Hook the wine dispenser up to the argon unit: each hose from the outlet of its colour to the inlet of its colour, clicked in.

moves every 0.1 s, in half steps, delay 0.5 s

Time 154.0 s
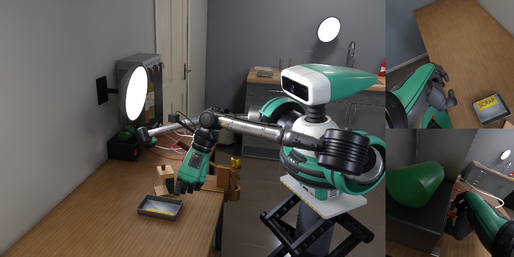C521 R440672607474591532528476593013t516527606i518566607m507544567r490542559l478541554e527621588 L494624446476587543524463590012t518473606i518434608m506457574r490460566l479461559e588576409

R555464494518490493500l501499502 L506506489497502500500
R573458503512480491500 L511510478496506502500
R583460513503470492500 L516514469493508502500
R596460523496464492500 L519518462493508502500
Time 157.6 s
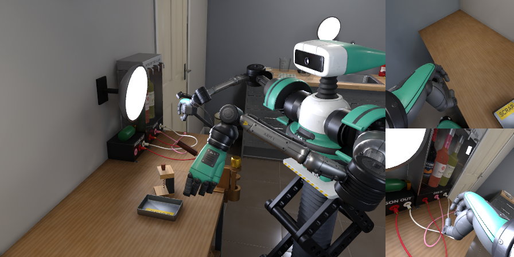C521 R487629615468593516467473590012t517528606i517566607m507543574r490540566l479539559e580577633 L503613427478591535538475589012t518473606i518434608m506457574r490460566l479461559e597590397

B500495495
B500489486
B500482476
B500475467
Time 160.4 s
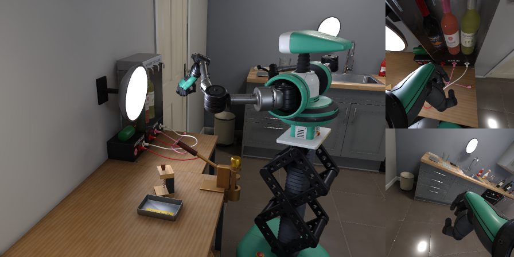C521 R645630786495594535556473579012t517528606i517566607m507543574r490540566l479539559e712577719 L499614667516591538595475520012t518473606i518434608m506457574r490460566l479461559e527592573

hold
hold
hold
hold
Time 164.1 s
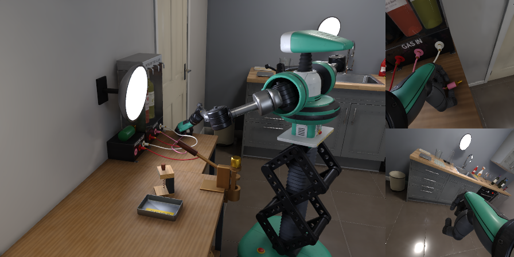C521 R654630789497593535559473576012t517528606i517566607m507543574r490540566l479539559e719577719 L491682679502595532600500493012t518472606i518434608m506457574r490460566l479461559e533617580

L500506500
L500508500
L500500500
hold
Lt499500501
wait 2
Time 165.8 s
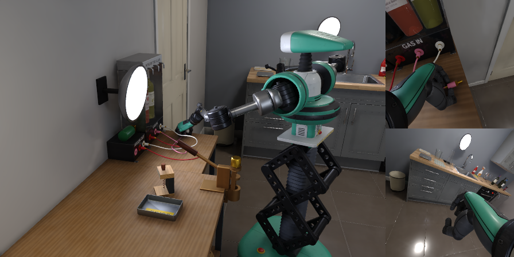C521 R654630789497593535559473576012t517528606i517566607m507543574r490540566l479539559e719577719 L491682679502595532600500494005t518468607i518438608m506457574r490460566l479461559e533617580

Lt504474482i503523481m500500497r500500497l501500497
L500496500t505478486i499519487m500500497r500500497l501499497
L500492500t505481490i502518490m500500497r500500497
L501482498t504485492i503515492m500500497r500500497l500499498
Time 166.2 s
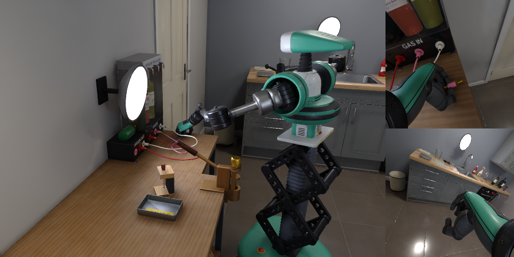C521 R654630789497593535559473576012t517528606i517566607m507543574r490540566l479539559e719577719 L491682679502595532600500494002t518467606i519442608m506457574r490460566l479461559e533617580

L502468497t503488493i502513493m500500497r500500497l500500498
L503450492500494500500m500500497l500500498
L507436480500484500500m500500497r500499497l500499498
L514426465500474500500t502486492i503514491m500500497l500499498
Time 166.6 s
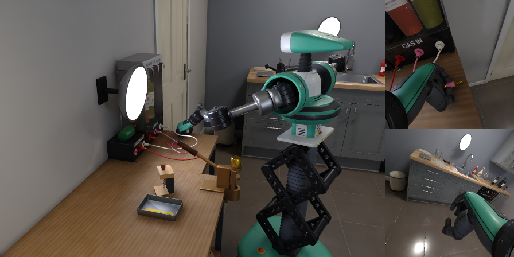C521 R654630789497593535559473576012t517528606i517566607m507543574r490540566l479539559e719577719 L491682679502595532600500494000t517465605i519443607m506457570r490460562l479460556e533617580

L518420453500464500500t502483490i503517489m500499498e492472474
L518420446500458500500t502480488i504519487r499499499l500499499
L512426441501454498500t503478486i505522484m500498499
L500438434501452498500t504475483i506524481r500499499
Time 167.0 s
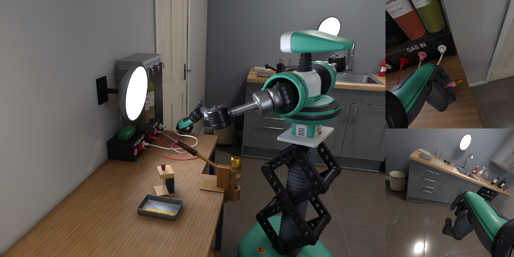C521 R654630789497593535559473576012t517528606i517566607m507543574r490540566l479539559e719577719 L492674678501595532600500497000t518465606i519443608m506457566r490460559l479460553e532614577

L480454424498448499500t504473481i506525479r500498499
L465470418498446499500
L456480413498442499500e499488484
L451484412498442499500e498486486
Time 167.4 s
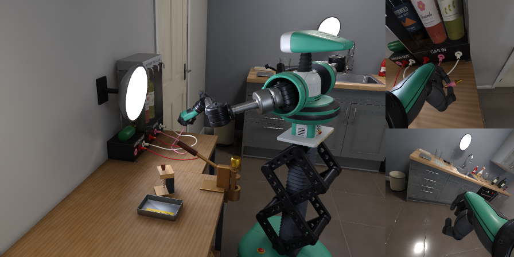C521 R654630789497593536559473576012t517528606i517566607m507543574r490540566l479539559e719577719 L495659668492594532597501522000t518465605i519443607m506456563r490459557l478458551e531609572

L450482411500442500500
L452486411500446500500i506525480
L460494411498456499500t503478485i505522483m500500499r500499499l500500499
L466504409498472499500t502482489i504519487m500499498r500499498l500499498
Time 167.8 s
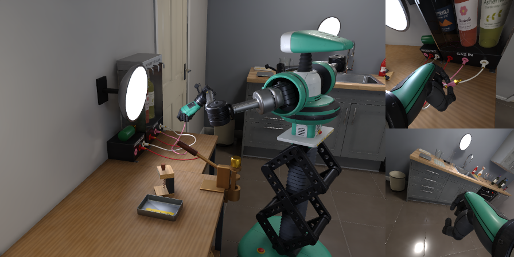C521 R654630789497593535559473576012t517528606i517566607m507543574r490540566l479539559e719577719 L490650652481594528583500556001t518464605i519443607m506455563r490457556l478458551e531607568

L477514405t501486492i503516490
L484522402t501488494i503513492m500500499
L487526402499502502500m500501501l500501501e529476416
L487528405500504500500i503513492r500500501
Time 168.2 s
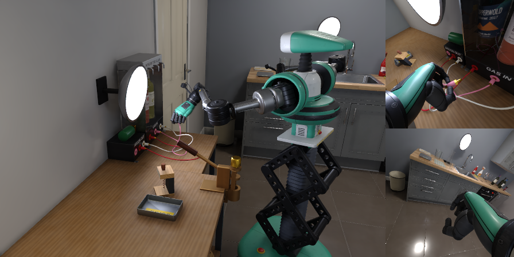C521 R654630789497593535559473576012t517528606i517566607m507543574r490540566l479539559e719577719 L479647634473594519556500583001t518464605i519443607m506455563r490457556l478458551e531606564

L486526409504504498500
L485524421511502496500t501486493m500500501l501500501
L479520441524496491500t501484491i503515490
L476518462537490488500t501486492i503514491
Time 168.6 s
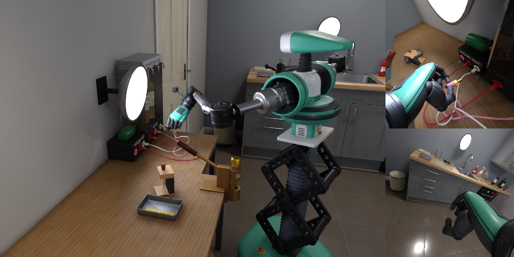C521 R654630789497593535559473576012t517528606i517566607m507543574r490540566l479539559e719577719 L475650615471594516548500587002t518465606i518443608m506454561r490456554l478457549e535603550

L474516475547486485500t502483490i504517488
L473516482552486482500t502480488i504519486
L474514485555486481500t502477486i505521484
L474514488555484481500t503475483i506523481
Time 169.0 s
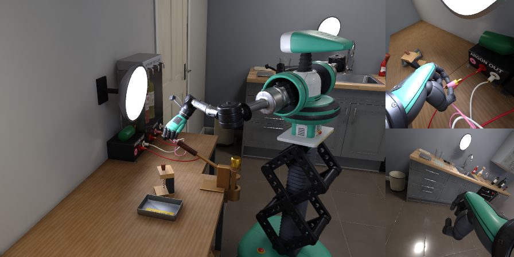C521 R654630789497593535559473576012t517528606i517566607m507543574r490540566l479539559e719577719 L472655598473594522550494586001t518465606i518443608m506455562r490456555l478458551e542598536

L474516488553484483500t503473481i506525479
L474516488553484483500
L474518488553484483500i506525478
L472524491551486483500
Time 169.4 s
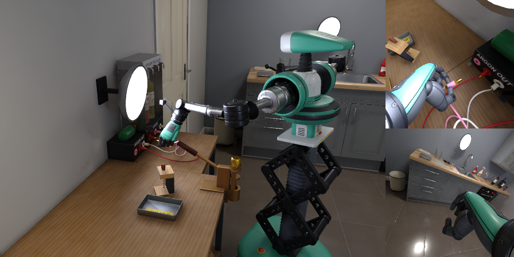C521 R654630789497593535559473576012t517528606i517566607m507543574r490540566l479539559e719577719 L467659594480585549539461583001t519465605i519444607m506455562r490456555l478458551e546594531

L464534495541488486500
L460542500528492489500
L465542506515496494500
L475532506
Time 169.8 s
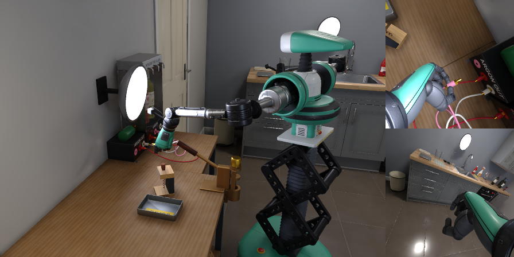C521 R654630789497593535559473576012t517528606i517566607m507543574r490540566l479539559e719577719 L462661593482563575523428566000t518464605i519443607m506455562r490456555l478458551e547594530

L489516504t503475482
Lt502478486i505523482m500500499l500500499
L500500500t501482489i504519486m500499498r499499498
Lt501486492i503516489l500499499
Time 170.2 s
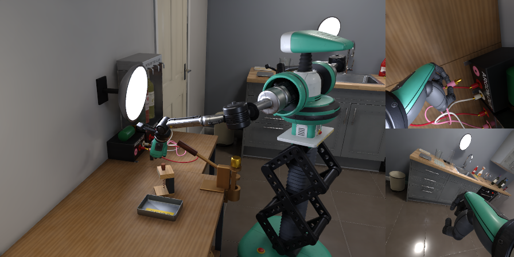C521 R654630789497593535559473576012t517528606i517566607m507543574r490540566l479539559e719577719 L454668592481544588512412546000t518464605i519443607m506455562r490456555l478458551e543601535

L500500500t501489494i503514491r500500499
Lm500501501r500500501l500500501
hold
L500500500502500501500
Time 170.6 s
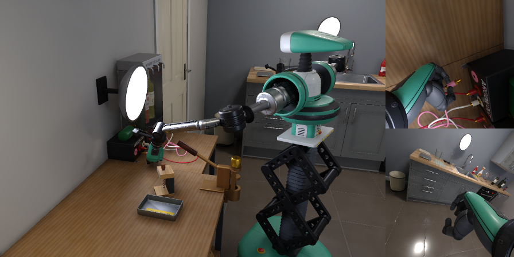C521 R654630789497593535559473576012t517528606i517566607m507543574r490540566l479539559e719577719 L452671593481543588511412546001t518464605i519443608m506455562r490456555l478458550e542603538

L491500506
L477502510
L467502517
L463504519
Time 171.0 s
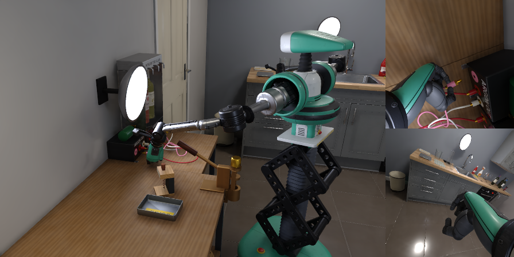C521 R654630789497593535559473576012t517528606i517566607m507543574r490540566l479539559e719577719 L452671593481543588511412546001t518465606i519443608m506454561r490456555l477457550e542603538

L468502516
L478500509t501487494m500500501r500501500l501501500
L486498502i503513491
L490498503
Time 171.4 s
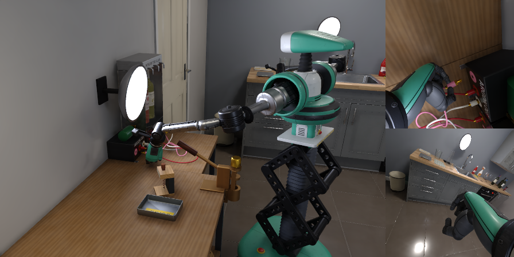C521 R654630789497593536559473576012t517528606i517566607m507543574r490540566l479539559e719577719 L449671594480543588512412545001t518466606i519443608m506455562r490456555l477457551e540605542

L494500501
hold
L497498500t501485492i503516489
Lt502481490i504518487
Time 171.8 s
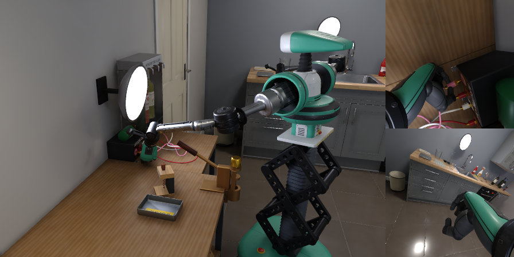C521 R654630789497593535559473576012t517528606i517566607m507543574r490540566l479539559e719577719 L443672597481543588511412545001t518466606i519443608m506455562r490457556l478458551e537608549

Lt503478486i505521483
L496498499500498503500t503475483i505524480
L497496498501494506500t504473481i507525477
L496496495502490507500
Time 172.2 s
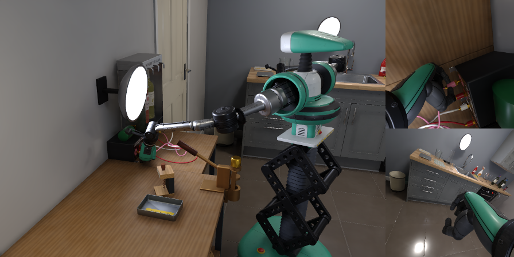C521 R654630789497593535559473576012t517528606i517566607m507543574r490540566l479539559e719577719 L442672597480543588511412545001t518466606i519443607m506455563r490457556l478458551e537608550

L498496493502488507500e509486474
L496494492503486510500i507526477
L494494491503486510500
L494494491504486508500
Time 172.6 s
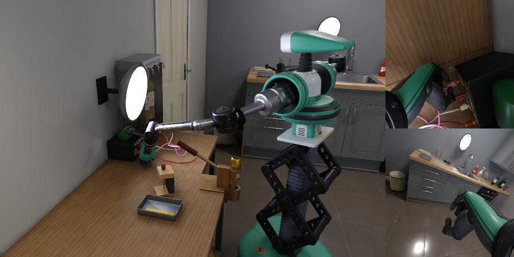C521 R654630789497593535559473576012t517528606i517566607m507543574r490540566l479539559e719577719 L442672597479542588512412545001t518465605i519443607m506455563r490457556l478458551e537608549

L493492492502486507500
L486490495500488503500
L480488500500492497500
L472488504499494494500
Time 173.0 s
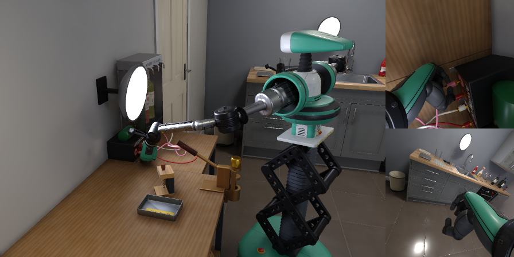C521 R654630789497593535559473576012t517528606i517566607m507543574r490540566l479539559e719577719 L442671597470540587513412545001t518464606i518443608m506455563r490457556l478458551e539606544

L472488507498494493500
L471488508498494493500
L472488511499494494500
L474490511t507474480i507530476
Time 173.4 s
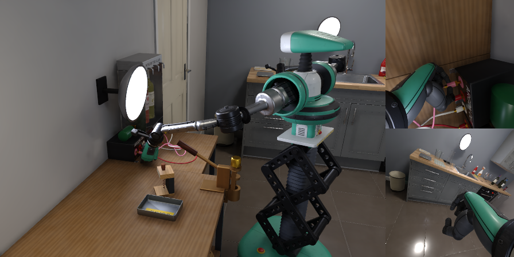C521 R654630789497593535559473576012t517528606i517566607m507543574r490540566l479539559e719577719 L441671597463539584511412545001t517464606i518442608m506455563r490457556l478458551e539605544

hold
hold
hold
L492494501501502506500
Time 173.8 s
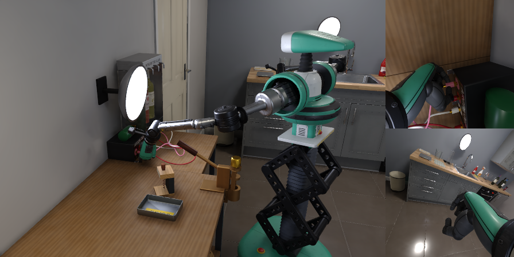C521 R655630788497593536559473576012t517528606i517566607m507543574r490540566l479539559e719577719 L438670597463543582503412548000t514463605i518440608m506455563r490457556l478458551e536606550

L496498499503506510500
L500502497503508512500
L502502497503506512500
L502502497
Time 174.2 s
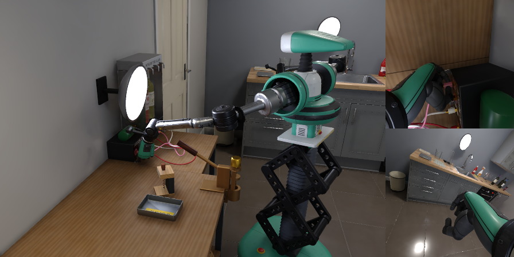C521 R654630788497593536559473576012t517528606i517566607m507543574r490540566l479539559e719577719 L437670597462543582502412548000t514462604i518439608m506455563r490457556l478458551e536607551

L502502497502502504500
hold
hold
Lt505480486i506525483
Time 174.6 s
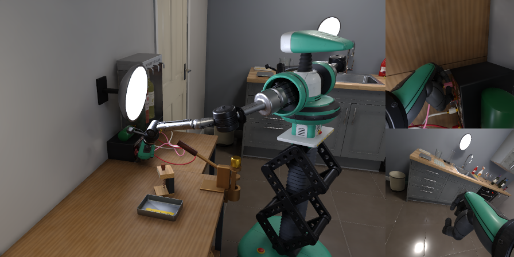C521 R654630789497593535559473576012t517528606i517566607m507543574r490540566l479539559e719577719 L437670597462540584509412546000t515462605i518440608m506455563r490457556l478458551e537607547

Lt502492496i502510496
Lt500501500i500499500
Li500498500
Lt499501499i499497499
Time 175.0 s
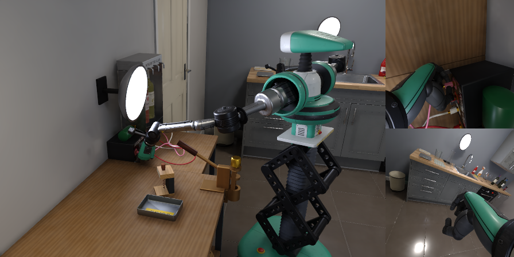C521 R654630789497593535559473576012t517528606i517566607m507543574r490540566l479539559e719577719 L437670597462538584512412545000t516462605i518440609m506455563r490457556l478458551e538607546

Lt500501499i500497499
Lt500506501i499495500m500501502r500501501l500501501
Lt501508501i500496500m500501505r500501502
Lm500500506r500502506l500501504
L499498502t501502500i500500499m500500506r500501504
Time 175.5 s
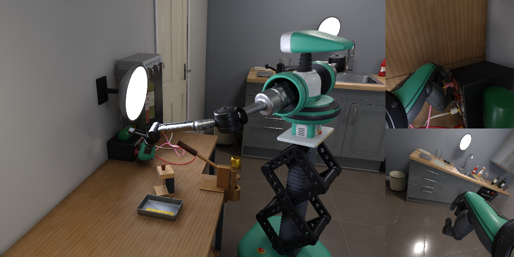C521 R654630789497593535559473576012t517528606i517566607m507543574r490540566l479539559e719577719 L437670597462538584512412545003t516465606i518438609m506455563r490457556l478458551e538607546

L500498500t501500500m500500506r500503504l501501506
L506494492494500501500m500501505r500502503
L513490480489502502500r500501503l501501504
L523478460482506504500
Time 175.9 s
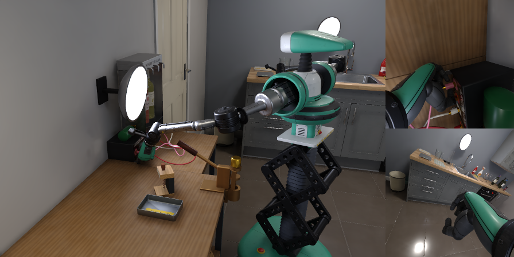C521 R654630789497593535559473576012t517528606i517566607m507543574r490540566l479539559e719577719 L437671597462538584512412545013t516472606i518433608m506456567r490459558l478459552e538607546

L532468441478514506500r500500502
L536456420478528506500r500499501
L538444408479542504500r500499501
L536436400480550503500r500499501
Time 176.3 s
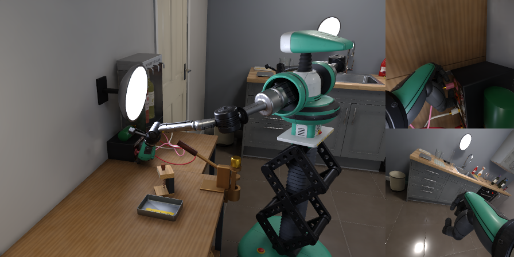C521 R654630789497593535559473576012t517528606i517566607m507543574r490540566l479539559e719577719 L438670595462541583512413548012t517473606i518434608m506456574r490461563l478461558e539605544

L538434398480554503500
L538436401482556504500
L535440408482558507500
L530454425484556511500
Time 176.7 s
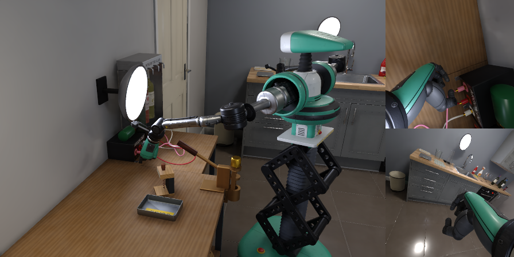C521 R654630789497593535559473576012t517528606i517566607m507543574r490540566l479539559e719577719 L446662580475552582525422558012t517473606i518434608m506457574r490460565l479461559e545597533

L526470442485554516500
L522484459489554522500
L518490466489554524500
L517494471491552526500
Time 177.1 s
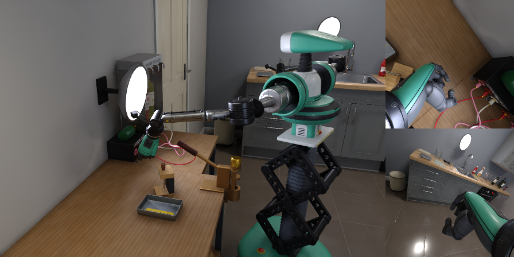C521 R654630789497593536559473576012t517528606i517566607m507543574r490540566l479539559e719577719 L454649560504563578549431553012t517473606i518434608m506457574r490460566l479461560e550591527

L519494472491552526500
L519494472493552525500
L519494472493552525500
L519494472492552527500
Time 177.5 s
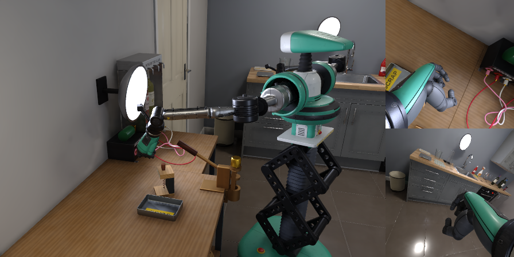C521 R654630789497593535559473576012t517528606i517566607m507543574r490540566l479539559e719577719 L460645550523571567575443535012t517473606i518434608m506457574r490460566l479461560e552588525

L521492473491554526500
L522492471491554526500
L522494471491552526500
L522494471492552527500
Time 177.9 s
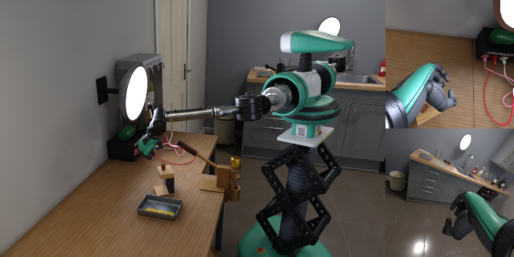C521 R654630789497593535559473576012t517528606i517566607m507543574r490540566l479539559e719577719 L464644543531579553591459507012t517473606i518434608m506457574r490460566l479461560e555586523

L521494473493552525500
L522494471492552524500
L522494471491552526500
L525494471492554527500
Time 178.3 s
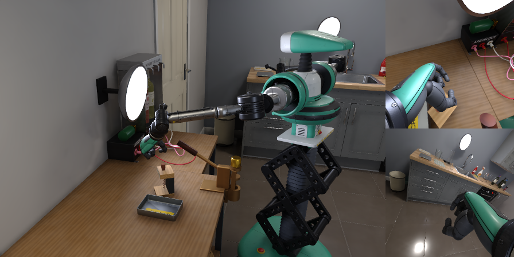C521 R654630789497593535559473576012t517528606i517566607m507543574r490540566l479539559e719577719 L468643537533588535593476474012t517473606i518434608m506457574r490460566l479461560e557584521

L525494471492554527500
L525494471491552526500
L522494471492552524500
L523496473492550524500e506508492
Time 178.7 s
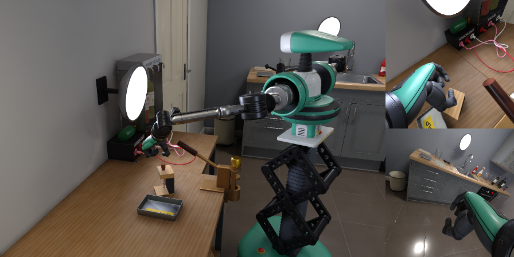C521 R654630789497593535559473576012t517528606i517566607m507543574r490540566l479539559e719577719 L472642531526595519581489442012t517473606i518434608m506457574r490460566l479461560e559584520

L522496474493548522500
L519496479494536518500
L511498486496524512500
L505500494498512506500
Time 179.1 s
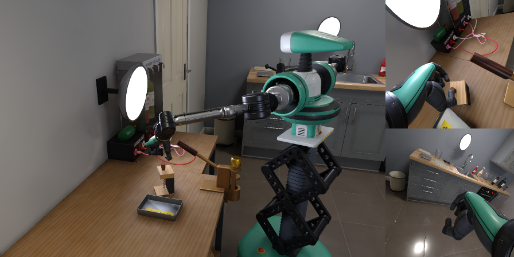C521 R654630789497593536559473576012t517528606i517566607m507543574r490540566l479539559e719577719 L477641524513599506555498417012t517473606i518434608m506457574r490460566l479461560e561583519

hold
L500500500
hold
hold
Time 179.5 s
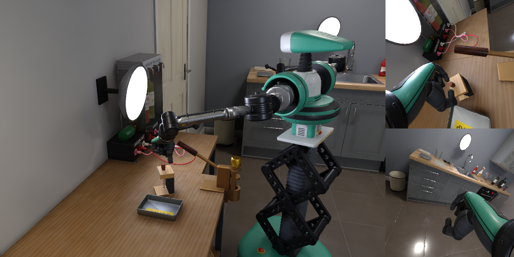C521 R654630789497593536559473576012t517528606i517566607m507543574r490540566l479539559e719577719 L480641520501600500532500405012t517473606i518434608m506457574r490460566l479461560e562584517

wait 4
Lt500500501i500499502m500500501
Lt501506509i499491511m499499512r500501505l500500501
L502500501t501520517i500476517m498490532r499499525l501503513
Lt500531515i502469513m498462546r496473550l499491538
Lt498531507i504476505m498441536r497442548l495458546
Li504489500m500457516r499443526l492435526
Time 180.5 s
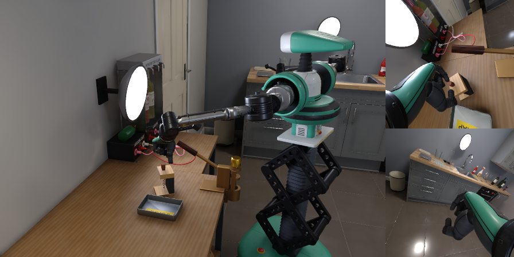C521 R654630789497593535559473576012t517528606i517566607m507543574r490540566l479539559e719577719 L480641519500600500530500405012t517473606i517434608m506457574r490460566l479461560e562584517

Lt498509498i502494498m500475501r501466506l494451504
Li501496499m500490499r501483498l499477494
Lr500491498l500491496
Lm500497500
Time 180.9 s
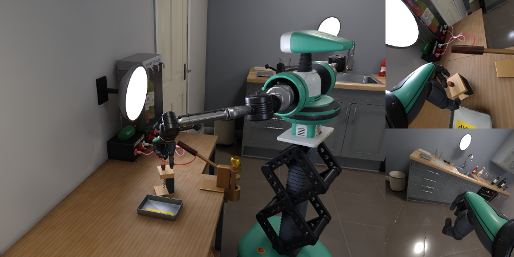C521 R654630789497593536559473576012t517528606i517566607m507543574r490540566l479539559e719577719 L480641519500600500530500405078t517504625i519400626m504421624r487434618l477450601e563584517

hold
Ll500498499
hold
L500500500500502500500t500494502i500502501m500502500r500503500l500502501
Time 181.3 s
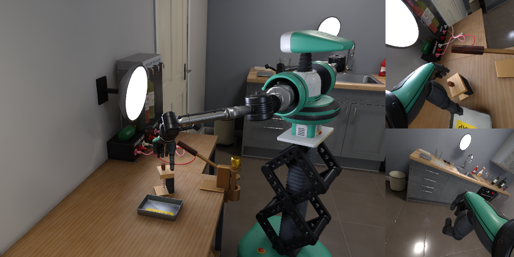C521 R654630789497593535559473576012t517528606i517566607m507543574r490540566l479539559e719577719 L480641519500600500530500405096t515512623i521394624m504395625r488395622l472398604e563584517

L495508506i500505501m500505500r500505500
L489520517500502500500m500505500r500505500
L482534527500504500500t500496501i500502501m500501500l500501501
L480544533500506500500t500489502i500505502m500501501
L485550523t500501500i500501500m500501500
L493548512
L498538503
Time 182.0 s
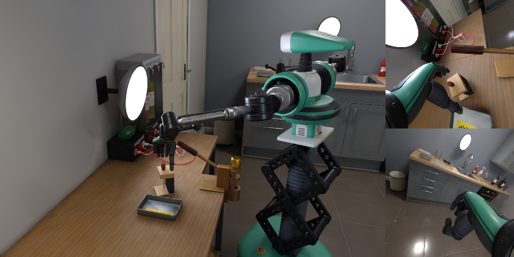C521 R654630789497593536559473576012t517528606i517566607m507543574r490540566l479539559e719577719 L479642520500600500529500404095t515507624i521398625m504397625r488397621l472399604e561584518

L500528500
L500516500
hold
hold
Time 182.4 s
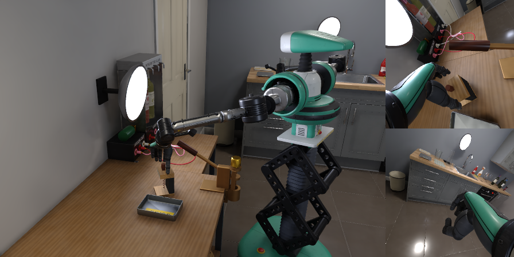C521 R654630789497593535559473576012t517528606i517566607m507543574r490540566l479539559e719577719 L476651525500600500526500404088t515504625i521402627m504399626r488399621l472400605e557587521

hold
Lt500499500i500494498m500502500r500503500l500502501
Lt500496500i500497498m500505500r500505500l500504502
Lm500505500r500506500l500504502
